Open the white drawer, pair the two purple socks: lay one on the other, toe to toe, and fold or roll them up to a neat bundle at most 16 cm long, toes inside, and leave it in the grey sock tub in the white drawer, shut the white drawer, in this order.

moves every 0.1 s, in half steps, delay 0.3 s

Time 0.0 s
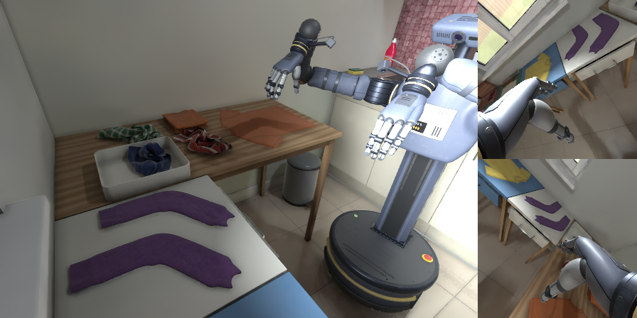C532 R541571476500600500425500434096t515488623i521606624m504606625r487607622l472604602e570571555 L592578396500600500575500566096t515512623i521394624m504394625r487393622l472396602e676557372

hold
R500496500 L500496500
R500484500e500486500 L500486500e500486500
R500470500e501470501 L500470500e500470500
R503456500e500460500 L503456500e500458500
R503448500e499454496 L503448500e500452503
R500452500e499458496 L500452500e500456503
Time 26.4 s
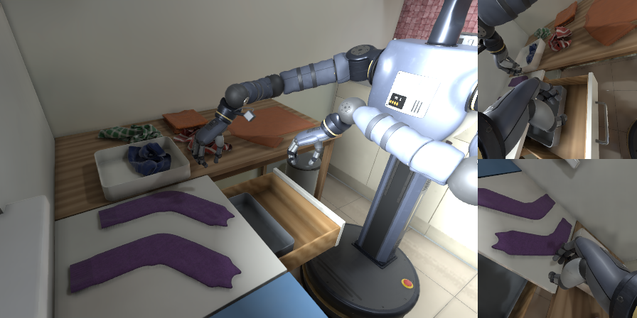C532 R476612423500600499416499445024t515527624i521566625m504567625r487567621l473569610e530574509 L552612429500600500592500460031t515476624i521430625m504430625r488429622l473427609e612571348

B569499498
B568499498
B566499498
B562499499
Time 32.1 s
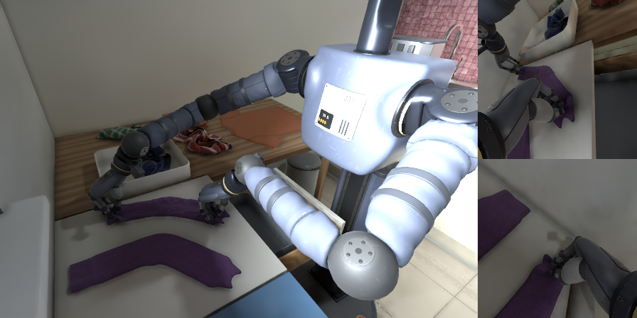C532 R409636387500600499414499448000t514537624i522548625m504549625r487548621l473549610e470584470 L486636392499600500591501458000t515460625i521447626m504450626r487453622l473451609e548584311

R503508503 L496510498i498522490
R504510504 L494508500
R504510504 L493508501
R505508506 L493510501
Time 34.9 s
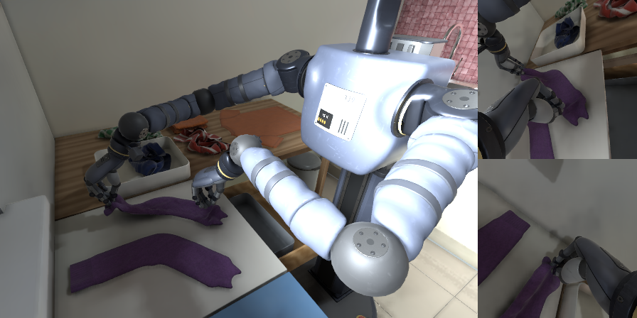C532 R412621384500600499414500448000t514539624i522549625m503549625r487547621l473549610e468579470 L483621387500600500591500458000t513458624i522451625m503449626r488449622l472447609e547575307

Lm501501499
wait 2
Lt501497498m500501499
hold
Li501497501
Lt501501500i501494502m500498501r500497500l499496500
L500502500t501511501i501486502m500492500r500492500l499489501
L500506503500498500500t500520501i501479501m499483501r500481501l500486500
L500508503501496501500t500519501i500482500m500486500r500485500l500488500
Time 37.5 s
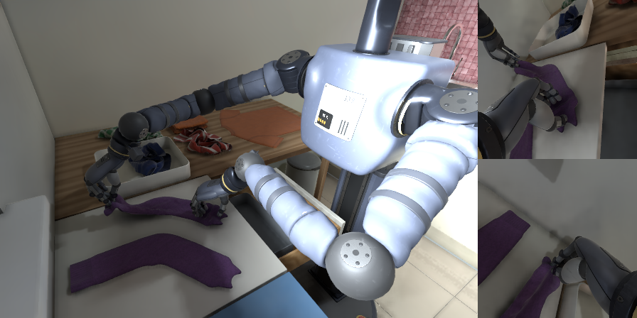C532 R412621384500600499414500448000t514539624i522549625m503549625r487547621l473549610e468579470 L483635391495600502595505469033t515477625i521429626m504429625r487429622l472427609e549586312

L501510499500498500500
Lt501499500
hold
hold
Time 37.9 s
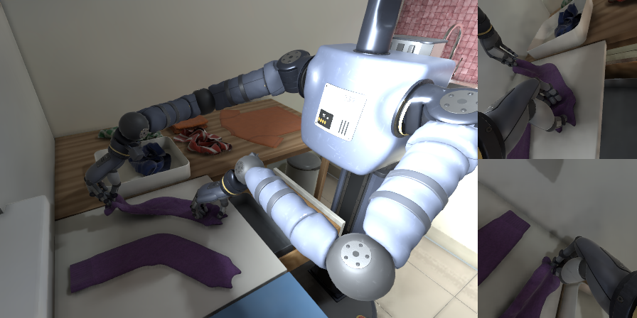C532 R413621384500600499414500448000t514539624i522549625m503549625r487547621l473549610e468579470 L482636391495600502595505468033t515478625i521429626m504429625r487429622l472427609e549587313

L499510499t501494500i500506500m500505500r500505500l500505500
hold
Li500506500r500505500l500505500
Lt500494500i500506500m500505500r500505500l500505500
Lt500495500i500506500m500505500r500505500l500505500
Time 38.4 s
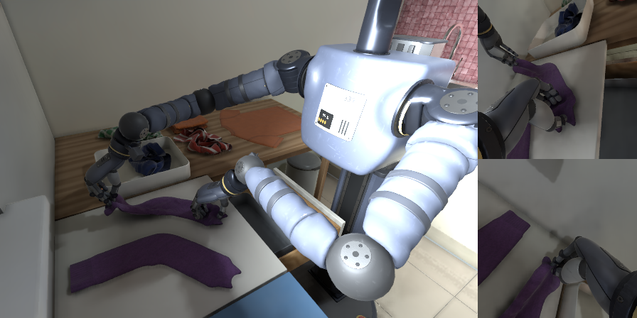C532 R413621384500600500414500448000t514539624i522549625m503549625r487547621l473549610e468579470 L483636391495600502595505469027t515475625i521433626m504433625r487432622l472430609e549587313

Lt500495500i500506500m500505500r500505500l500505500
Lt501495500i500507500m500505500r500505500l500505500
Lt501494500i500507500m500505500r500505500l500505500
Lt501494500i500507499m500505500r500505500l501505500
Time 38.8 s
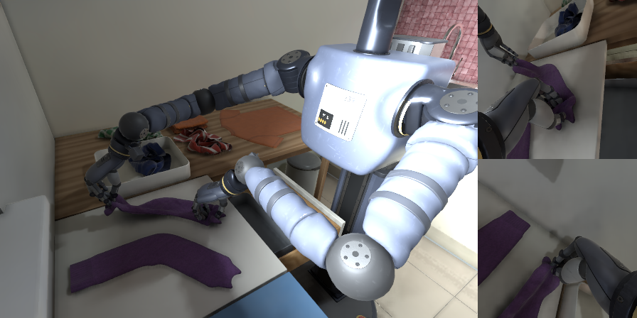C532 R413621384500600499414500448000t514539624i522549625m503549625r487547621l473549610e468579470 L482636391495600502595505469016t514470625i521440626m504438625r487438622l472436609e549587313

Lt501494500i500508499m500505500r500505500l501505500
Lt501494500i500507499m500505500r500505500l500505500
Lt501494500i500506499m500505500r500505500l500505500
Lt501498499i500505498m500505500r500505500l500505500
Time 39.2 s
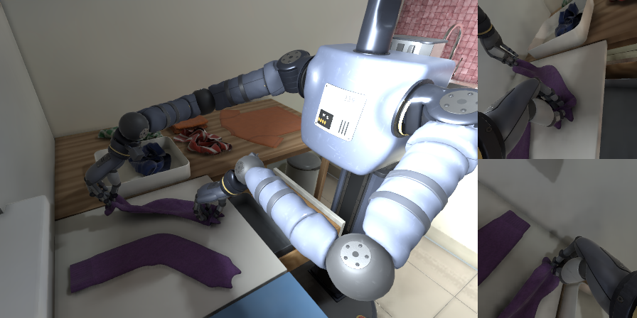C532 R413621384500600499414500448000t514539624i522549625m503549625r487547621l473549610e468579470 L482636391495600502595505469006t514466625i521446626m504443625r487443622l472441609e549587313

Lm500505500r500505500l500505500
Li500503500m500506500r500505500l500505500
L501510499t502483496i499506498m500502498
Lt503470489i498513494m500504496
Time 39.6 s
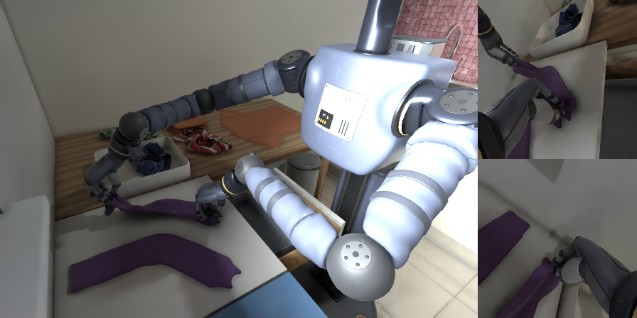C532 R413621384500600499414500448000t514539624i522549625m503549625r487547621l473549610e468579470 L482636391495600502595505469001t515465625i521450625m504449626r487449622l472447609e549587313

Lt505459480i497520490m501507494
Lt505462481
L499510499
L497510500
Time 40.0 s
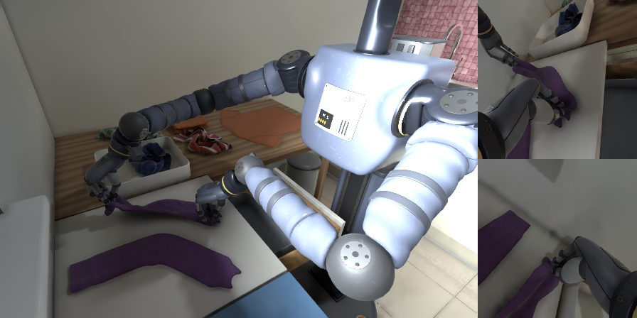C532 R413621384500600499414500448000t514539624i522549625m503549625r487547621l473549610e468579470 L482636391495600502595506469000t514462625i520448626m504449625r487453622l472452609e549587313

L496508501m499509495
L496508501
L496510501
L496508501
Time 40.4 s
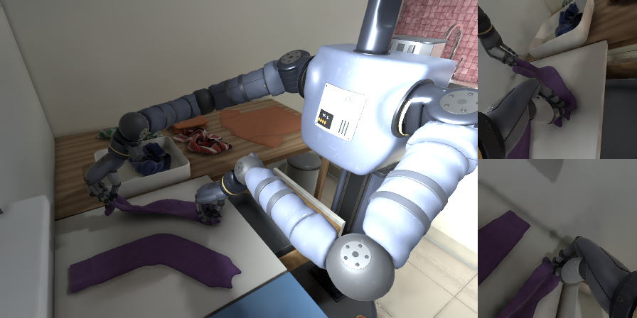C532 R413621384500600500414500448000t514539624i522549625m503549625r487547621l473549610e468579470 L482636391495600502595505469000t515462625i522448626m506449625r487453622l472452609e549587313

L496508501
L493510501
hold
L496508501
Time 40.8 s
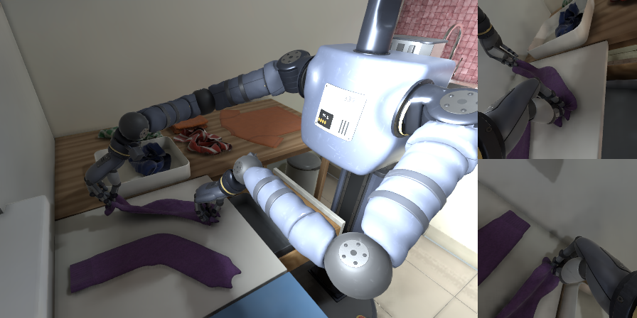C532 R413621384500600500414500448000t514539624i522549625m503549625r487547621l473549610e468579470 L481636392495600502595505469000t515462625i522448626m505450625r487453622l472452609e548587313

L496508501
L494504500
L494498500499500499500
L496488498
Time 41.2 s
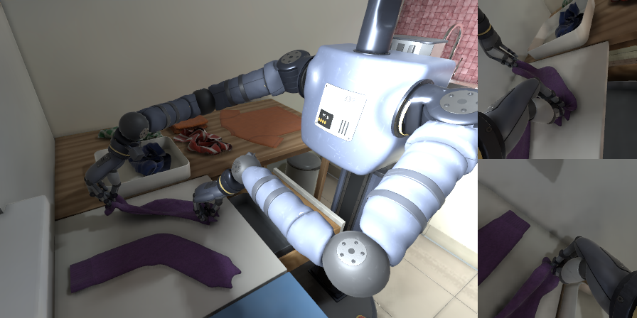C532 R413621384500600500414500448000t514539624i522549625m503549625r487547621l473549610e468579470 L480636392495600502595505469000t515462625i522448626m505450625r487453622l472452609e548587314

L499474499499500499500i497523489e490478495
L500464494500502497500t504463481
L502456490499502496500
L502454487499502496500
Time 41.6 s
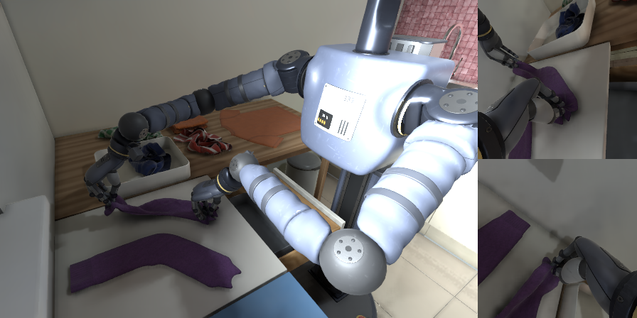C532 R412621384500600500414500448000t514539624i522549625m503549625r487547621l473549610e468579470 L479635392496600501595504469000t515461625i522448626m505450625r487453622l472452609e547586314

L503458486499504496500
L502464487
L502476490499502499500
L502486493
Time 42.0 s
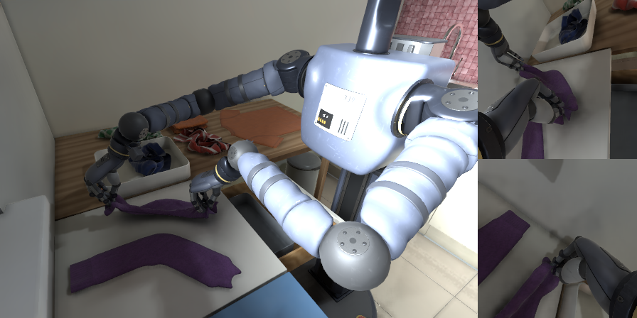C532 R412621384500600499414500448000t514539624i522549625m503549625r487547621l473549610e468579470 L480625389499600501594501467000t515461625i521448626m505450625r487453622l472452609e545579311

L500494497
L500498500
hold
hold
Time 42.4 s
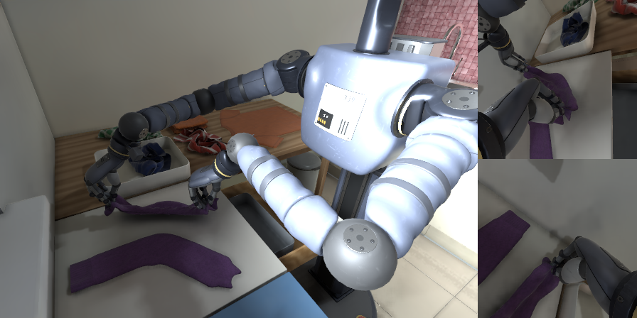C532 R412621384500600500414500448000t514539624i522549625m503549625r487547621l473549610e468579470 L480621388500600500594500466000t515461625i521448626m505450625r487453622l472452609e545576310

R502498493 L502500493
R502498485 L504500483500502500500
R504498469 L507498469500504500500
R505498455 L509496457500506500500
R508498441 L511498441500506500500e537482458
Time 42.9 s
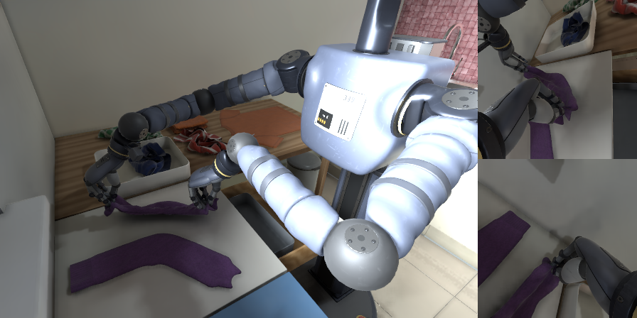C532 R413621383500600499414500448000t514539624i522549625m503549625r487547621l473549610e467579470 L480621387500600500594500466000t515461625i521448626m505450625r487453622l472452609e545576310

R510498431501500501500 L513500431500506500500m500509495
R510502425 L515504427500506500500
R509508427 L513508428501506499500
R507516434 L510516434501506499500i498524489
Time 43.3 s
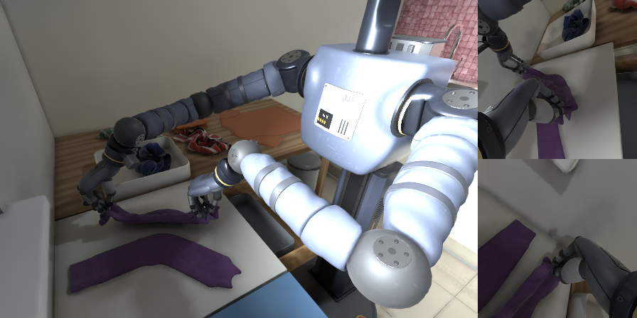C532 R414621371500600500415500448000t514539624i522549625m503549625r487547621l473549610e467579458 L483621375499600500592500462000t515461625i521447626m504450625r487453622l472452609e554573300

R505522441e507498442 L507522442
R504526451 L505528452
R503528459 L503530459
R503532465 L502532463
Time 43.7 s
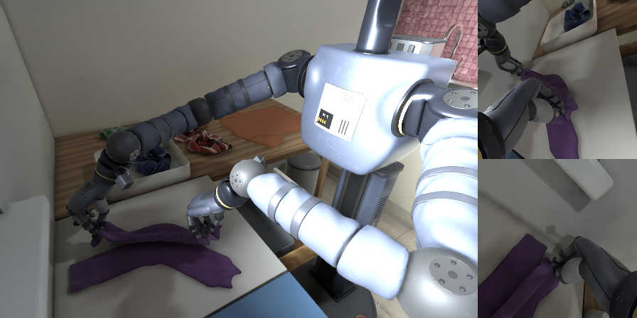C532 R416623358500600500414500448000t514539624i522549625m503549625r487547621l473549610e468580446 L485623362500600501591500458000t515460625i521447626m503450624r487453622l472452609e562572294

R503532468 L503530468
R501528472 L503528473
R501524477 L501524477
R502518485 L501518483
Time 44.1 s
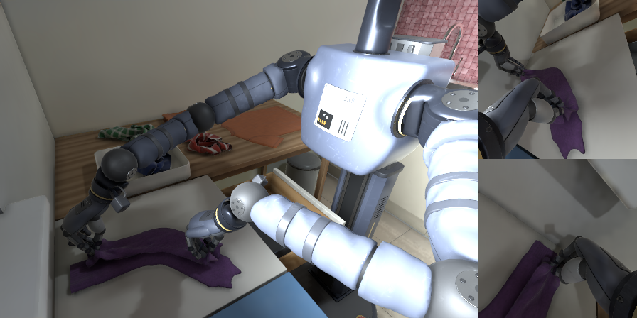C532 R416629349500600500414500448000t514539624i522549625m503549625r487547621l473549610e470580436 L485630353500600501591500458000t515460625i521447626m503450624r487453622l472452609e568574291

R501514489 L501514489
R500508492 L502510493
R500504497 L502506496
R500502500
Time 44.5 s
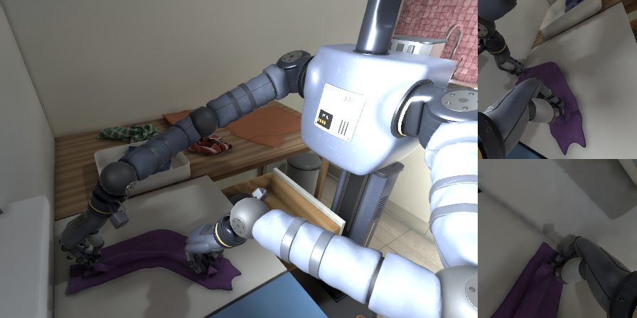C532 R417634344500600500415500448000t514539624i522549625m503549625r487547621l473549610e473581430 L486634349500600501591500458000t515460625i521447626m503450624r487453622l472452609e571575291

hold
hold
hold
hold
hold
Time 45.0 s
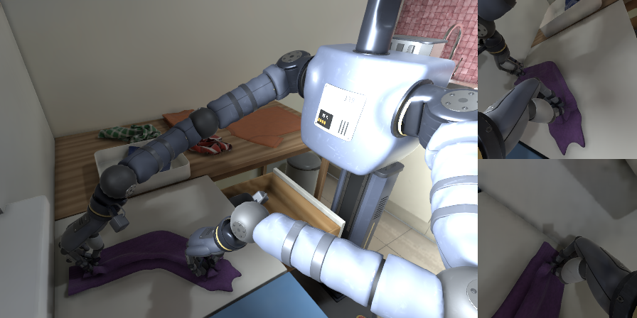C532 R417635343500600500414500448000t514539624i522549625m503549625r487547621l473549610e473581429 L486635348500600500591500458000t515460625i521447626m503450624r487453622l472452609e572576291

hold
Lm502508496l500499500
Rt504524489i498488495m501499498r500505501l499505500 Lt503474488i499514494m501501498r499494501l498494501
R499500499t502501498i499507500m501511500r499517502l497518501 Lt501499498i500496499m501488501r499484501l498485501
Rt501483501i500521501m500524502r499522502l498523501 L501500499t499520500i499485499m500476501r500475500l500474500
Rt501478501i499522501m501521501r500521500l501520500 Lt499525501i499478499m500478501r501477499
Rt501478501i498520499m501516500r501511499l502511499 Lt500524500i499479499m500484500
Rt500491500i497516497m501506499r501506498l502506499 Lt500510500i500489500m500494500r501493499l501494499
Rt500498500i497512497m500502500 Lt500501500
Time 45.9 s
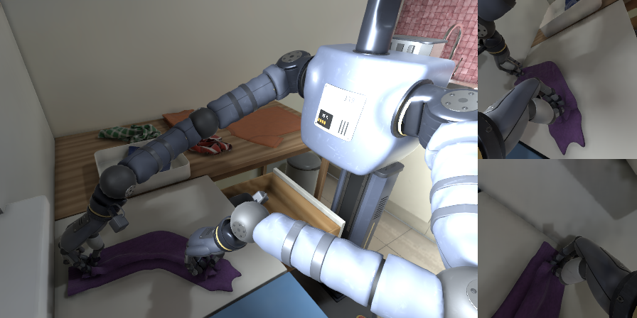C532 R416635343500600500414500448013t515534624i522560626m503564626r486565623l470567611e473581428 L486635348500600500591500458015t515467624i521440625m504435625r487435622l471432610e572576290

Rt500501500i500505499 Lr500499500
Ri501497501 Lt500498500i500501500
Rt500506500i502499502m500499500r500498500l500498500
Rt501512498i501497501m500498499
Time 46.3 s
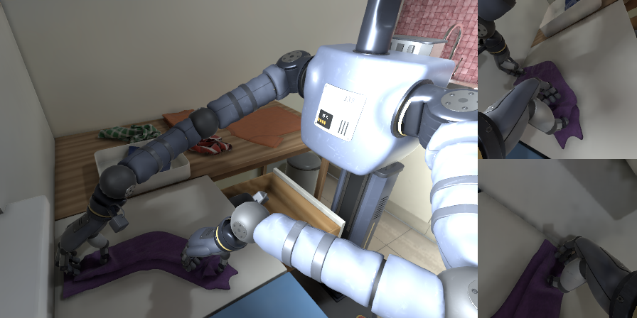C532 R416635343500600500414500448042t515519624i519579623m504574625r487574621l473576610e473581428 L486635348500600500591500458044t515483625i521424625m504425625r488424621l472423609e572576290

Rt501518496i500494500m500496499
Rt501514497m500496499r500498500l500498500
Rt500505499i500496500r500498500l500498500
Rt500498501m500498500r500496500l500496500
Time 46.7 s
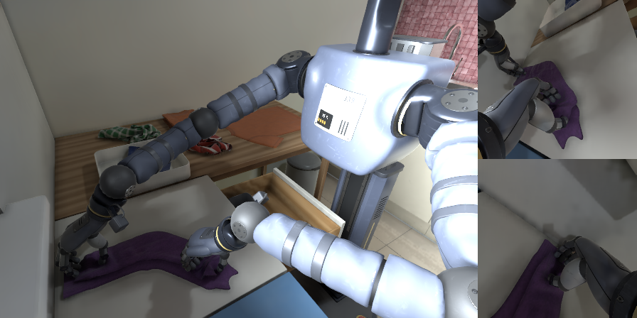C532 R416635343500600500414500448036t515524624i521578625m504573625r487572621l473574610e473581428 L486635348500600500591500458042t515481625i521425625m504425625r488424621l472423609e572576290

R499498499t499495502i500501500 L503498497e500490497
Rt499495502 L506498497
R499496499t499496502r500498500l500498500 L507498496
R499496499t500497501i500501501 L509498495
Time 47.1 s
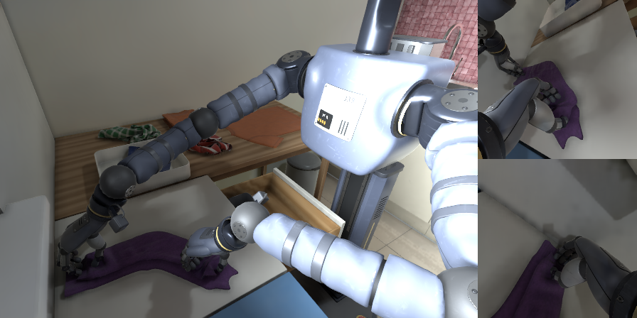C532 R416635343500600500414500448019t516536622i521572625m504569624r487570621l472572610e473581428 L486635348500600500591500458042t515481625i521425625m504425625r488424621l472423609e572576290

R497496497 L507496493
R497498497t500499500 L507498496
R497498497t500490501m500505501r500507500l500507500 L507498496500502503500
R496498498 L509498495
